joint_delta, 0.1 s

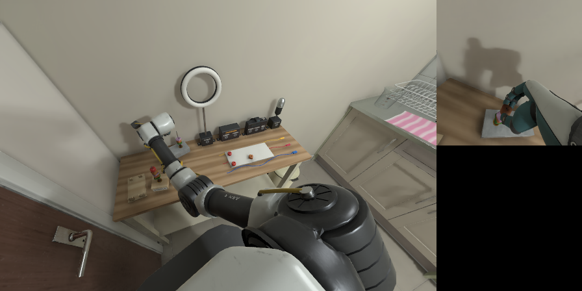R joints 41 -13 66 -15 -67 31, 669 -114 152, 11 24 -96, 94 -35 2, 16, tips 17 30 124, 24 61 125, 7 61 124, -10 43 56, -22 42 51. Torso joints 455. Base. Head -36 47. Camera 54 -48 697, 55 -40 -74, -59 -81 0

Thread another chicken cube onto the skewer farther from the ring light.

R490503473499528505485t501524491i497486495m499490496r500500500l500500500 B500500500
